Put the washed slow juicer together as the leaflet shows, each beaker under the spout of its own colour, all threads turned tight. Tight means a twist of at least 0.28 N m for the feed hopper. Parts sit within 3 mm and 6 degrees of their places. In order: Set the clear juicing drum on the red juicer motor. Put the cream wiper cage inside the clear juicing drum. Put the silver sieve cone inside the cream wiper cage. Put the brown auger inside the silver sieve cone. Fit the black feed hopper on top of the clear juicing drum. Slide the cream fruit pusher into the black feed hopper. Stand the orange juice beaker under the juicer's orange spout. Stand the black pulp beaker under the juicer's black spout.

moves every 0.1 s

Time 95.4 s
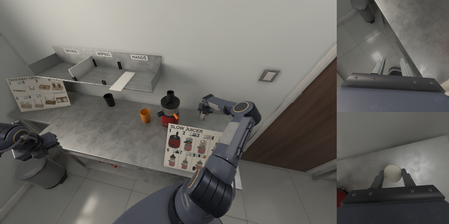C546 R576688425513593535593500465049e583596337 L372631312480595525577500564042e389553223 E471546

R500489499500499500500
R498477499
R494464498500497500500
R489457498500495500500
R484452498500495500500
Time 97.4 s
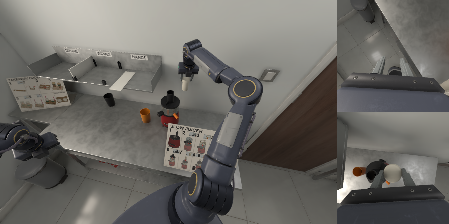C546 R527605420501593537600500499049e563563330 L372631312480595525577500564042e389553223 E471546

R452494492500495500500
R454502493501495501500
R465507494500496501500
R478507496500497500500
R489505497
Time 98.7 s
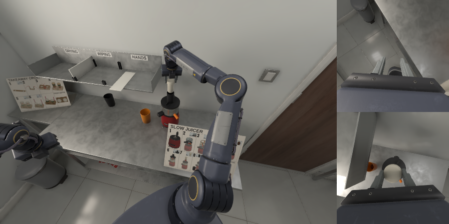C546 R505606418497593537600500507049e554564335 L372631312480595525577500564042e389553223 E471546

R501499498
hold
hold
R501500499
R501502500
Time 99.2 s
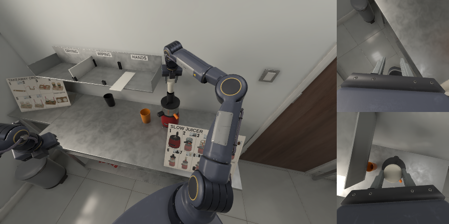C546 R505607418497593537600500507049e554564334 L372631312480595525577500564042e389553223 E471546

R501504500
R500504500
R500504499
R500504498
R501504499
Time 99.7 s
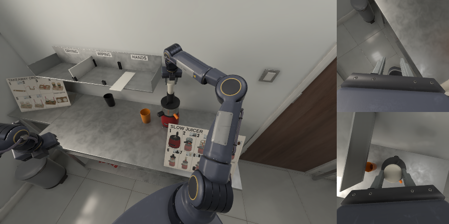C546 R505609418497593537600500507049e555564335 L372631312480595525577500564042e389553223 E471546

R501504499
R501504499
R501503499
R500502499
R500501498
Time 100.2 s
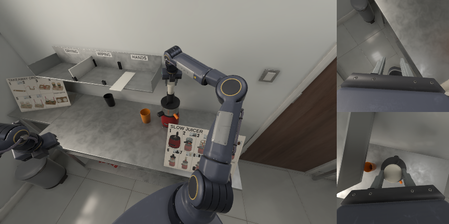C546 R505612418497593537600500507049e555565335 L372631312480595525577500564042e389553223 E471546

hold
hold
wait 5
R500507498
R500517498
R501522498
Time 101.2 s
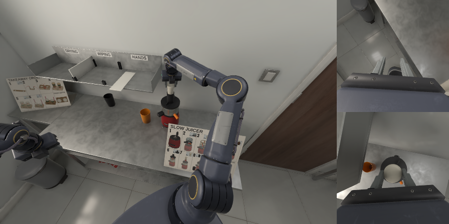C546 R505616418497593538600500507049e556565335 L372631312480595525577500564042e389553223 E471546

R501521498
R501517498
R500512498
R500509498
R500506498
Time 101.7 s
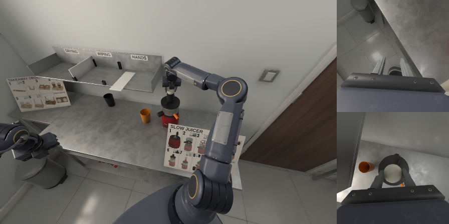C546 R505624418498593538600500507049e558567336 L372631312480595525577500564042e389553222 E471546

R500503498
hold
hold
hold
R500499498500500501527
hold
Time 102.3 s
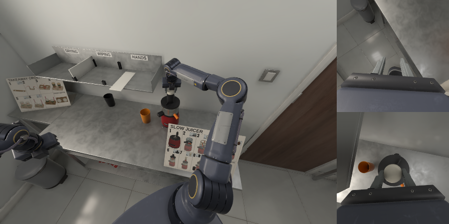C546 R505626418497593538600500507049e558568336 L372631312480595525577500564042e389553222 E471546

hold
hold
hold
hold
hold
R501499499
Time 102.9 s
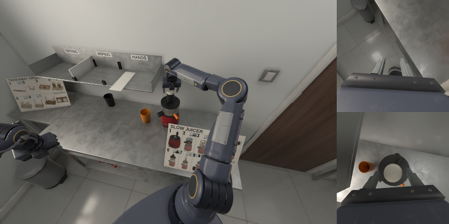C546 R505626418497593538600501507076e558568336 L372631312480595525577500564042e389553223 E471546

R501494497
R501484493
R501478491
R501479491
R501484493
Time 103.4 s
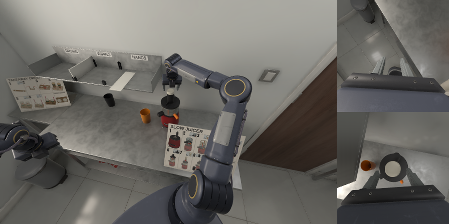C546 R505618415497593538600501507076e559564333 L372631312480595525577500564042e389553223 E471546

hold
hold
hold
R501499499
R500498497500500500460
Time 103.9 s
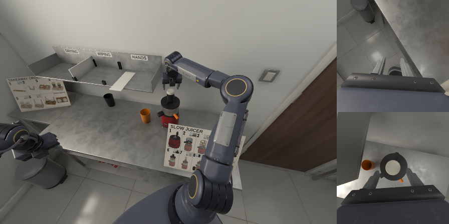C546 R505616414497593537600501507076e559563333 L372631312480595525577500564042e389553223 E471546

R496497488500500500460e502499498
R491496479500500500460
R484500470
R475506465
R470516468501499500467
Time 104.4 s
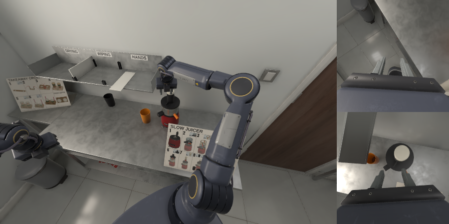C546 R496618401497592538600500507042e559559329 L372631312480595525577500564042e389553223 E471546

R469524476502499500500
R467531482504497500500
R468533488507496501500
R468535493509496501500
R469536497510495502500e481515518
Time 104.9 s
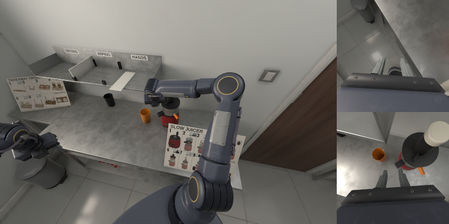C546 R478636394494587549599499513031e551561334 L372631312480595525577500564042e389553223 E471546

R470538502509495502500e480520521
R471538506509495502500e477522521
R472538511509495502500e475525521
R475537515509496502500e476527519
R478535521510496502500e478530518
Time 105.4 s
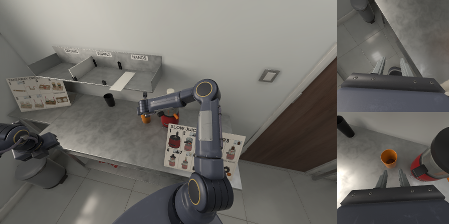C546 R462657400486578562598500522031e539574345 L372631312480595525577500564042e389553223 E471546

R480533526509496502500
R485530531506497502500
R490526533
R495519529
R498511522501500500500
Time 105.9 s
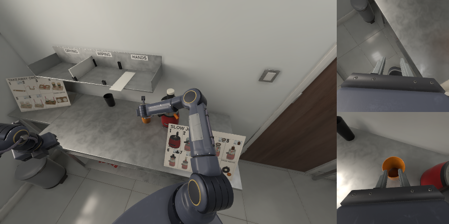C546 R455672415483573566597500526031e530590352 L372631312480595525577500564042e390553222 E471546

R501504512
hold
R502499500
R501499500
R501500501
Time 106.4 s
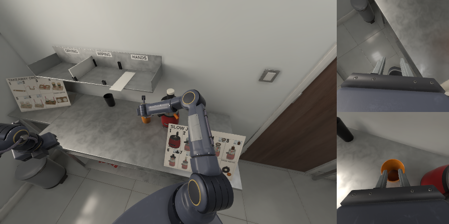C546 R455672418483572567597500526031e529592352 L372631312480595525577500564042e390553223 E471546

R499504503496500499500
R499509505492500498500
R499512507489500498500
R499515508488500497500
R498513507490500497500
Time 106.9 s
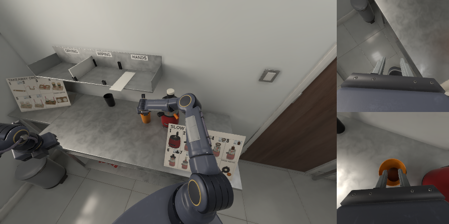C546 R454679421486584553597500526031e526598353 L372631312480595525577500564042e390553223 E471546

R499509504492500498500
R500504502
R500501500499500500500
hold
hold
R501500499500500500533
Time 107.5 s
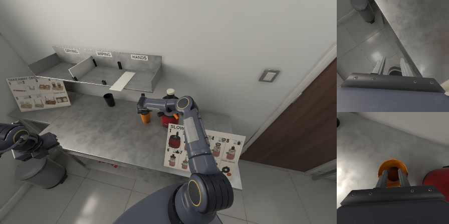C546 R454681422487587548597500526031e523602354 L372631312480595525577500564042e390553222 E471546

R501500500
hold
hold
hold
hold
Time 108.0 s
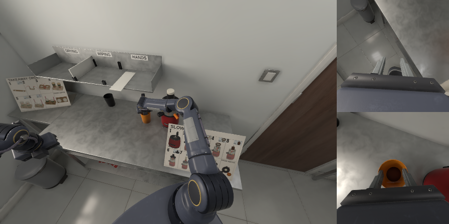C546 R454681422487587548597500526054e523602354 L372631312480595525577500564042e390553222 E471546

hold
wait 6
R500490497501500500500
R500481493503499499500
R499479483506496496500
R498484472509492494500
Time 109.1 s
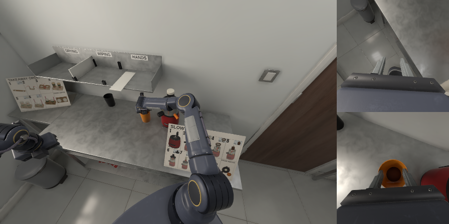C546 R453675419488584552596496528054e524596353 L372631312480595525577500564042e390553222 E471546

R497489464509489495500
R498493461505487496500
R500496465499486498500
R504499472493486501500
R507499477490486503500
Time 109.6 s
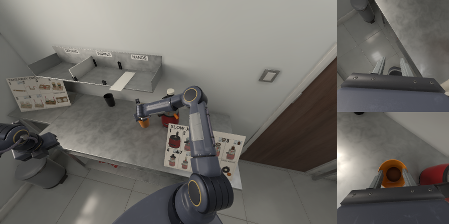C546 R453672401479583552586490550054e531585350 L372631312480595525577500564042e390553223 E471546

R509497478490485504500
R511497479489486504500e534505500
R514497479489487504500
R515498479488488505500
R515498480487489507500
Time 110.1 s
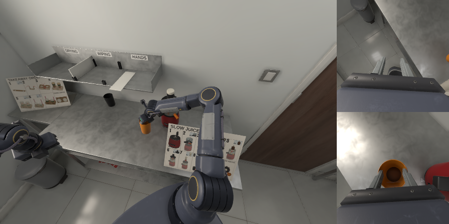C546 R459671389462589526570509571055e549587349 L372631312480595525577500564042e390553223 E471546

R515500483486492509500
R514502485486495510500
R517504488487495511500
R521504489489495513500
R531504491493494513500
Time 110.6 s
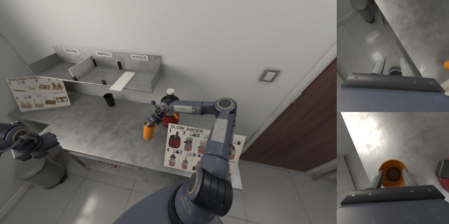C546 R468672381443582500556539573055e569602347 L372631312480595525577500564042e389553222 E471546

R540503492497493511500
R546501490499493506500
R548498488499495501500
R550497489499498498500
R550498491500500496500
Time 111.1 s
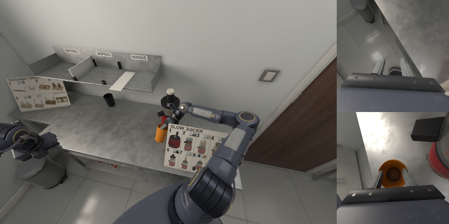C546 R493673376436577491545546576055e590609334 L372631312480595525577500564042e389553223 E471546

R548500498503505496500
R544501505506510497500
R535503510510510496500
R523505512511508494500
R513504510510505494500
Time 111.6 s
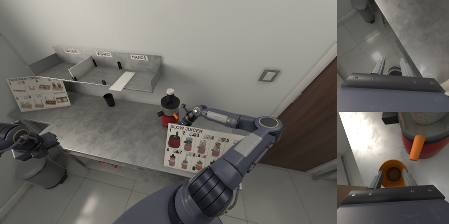C546 R514674379443582511559531574055e600602321 L372630313480595525577500564042e389553223 E471546

R508502506507502495500
R504500502504501497500
hold
hold
hold
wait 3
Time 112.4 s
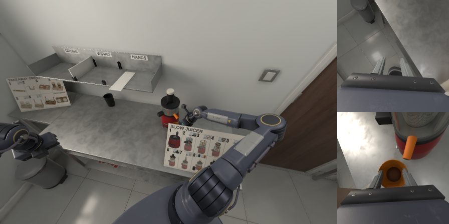C546 R516675381448583518562523575055e600598321 L372631313480595525577500564042e389553223 E471546

R502500503503500497500
R504502507506501494500
R505503512508502492500
R505504515509501492500
R504505515507500493500
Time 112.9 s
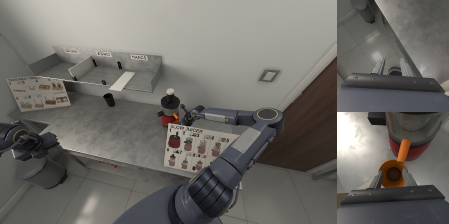C546 R518677386457586528565508575055e596591323 L372631313480595525577500564042e389553223 E471546

R503506513505500495500
R502506509503499497500
R501505506502499498500
R501502503
hold
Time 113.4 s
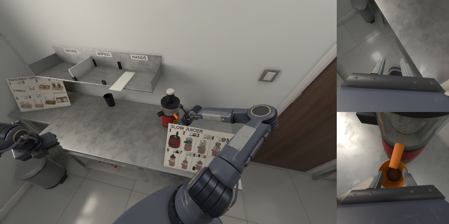C546 R519680391462587532565500576055e593591327 L372631312480595525577500564042e389553223 E471546

hold
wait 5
R500500499
R500501499
R500502499
hold
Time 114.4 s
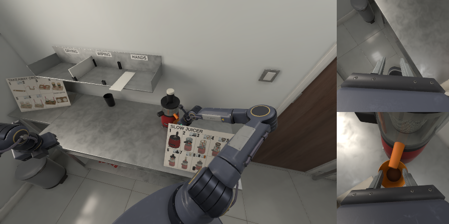C546 R519681391462587532565500576055e593592327 L372631312480595525577500564042e389553223 E471546

R500500499
R500499499500500500490
R500499499500500500490
R500499499500500500490
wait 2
R500499499500500500490
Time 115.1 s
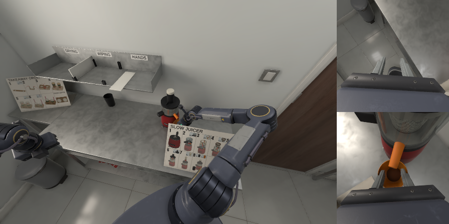C546 R519681391462587532565500576045e593592327 L372631312480595525577500564042e389553223 E471546

R500499499500500500490
hold
hold
hold
R501498498
R505489495
